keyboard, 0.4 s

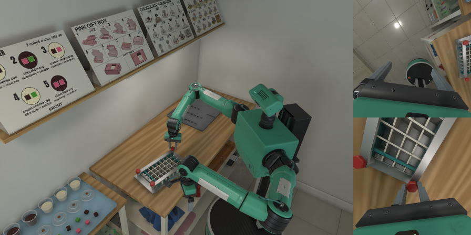R 1 1254 1362, 0 100 0, -99 0 14, 29. L 67 1010 760, 0 100 0, -25 0 97, 110. Base. Camera 1329, 1 59 81, 100 -2 0

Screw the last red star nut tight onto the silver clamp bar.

R> z11
